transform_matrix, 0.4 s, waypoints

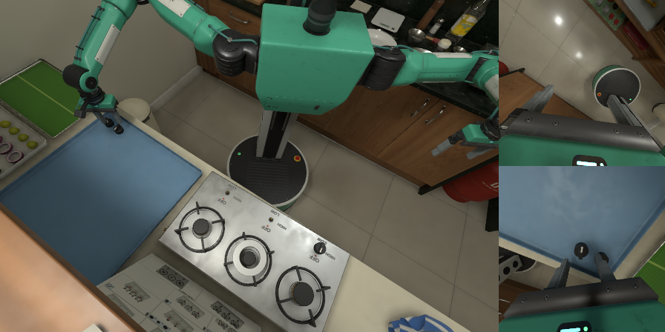R 175 -722 78, 0 -1 -100, 12 -99 1, 50. L 312 504 246, 0 0 -100, 0 -100 0, 110. Base. Camera 726 -186 833, -46 4 -89, -6 100 7
right matrix: 0.993 0.117 -0.003 0.175 0.117 -0.993 -0.008 -0.722 -0.004 0.008 -1.000 0.078; gripper: 0.050
left matrix: 1.000 0.000 -0.002 0.312 0.000 -1.000 0.001 0.504 -0.002 -0.001 -1.000 0.246; gripper: 0.110
base: 0.000 0.000 0.000

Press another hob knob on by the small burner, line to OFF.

right matrix: 0.993 0.117 -0.006 0.176 0.117 -0.993 0.001 -0.721 -0.005 -0.001 -1.000 0.023
left matrix: 1.000 0.000 -0.002 0.312 0.000 -1.000 0.000 0.503 -0.002 0.000 -1.000 0.246
